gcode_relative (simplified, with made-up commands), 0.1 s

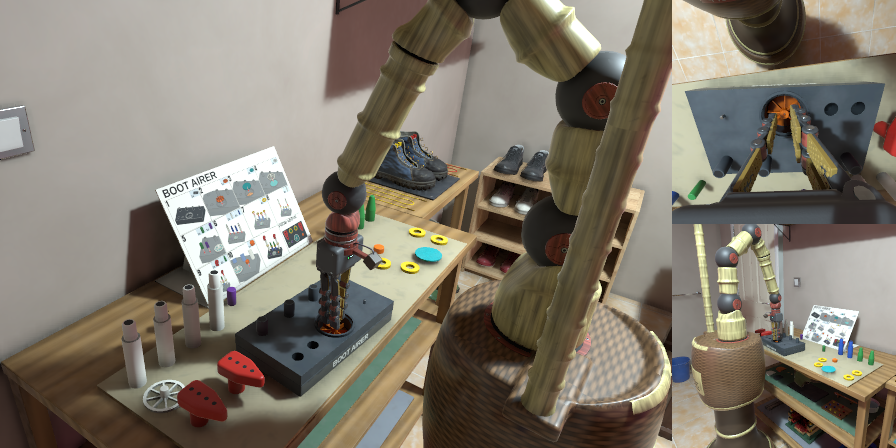R 398 103 92, 0 -1 -100, 2 100 -1, 22. Camera -84 816 741, 51 -73 -45, -80 -60 6

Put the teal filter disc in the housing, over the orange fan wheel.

G91 G1 X0.0 Y-0.2 Z2.1
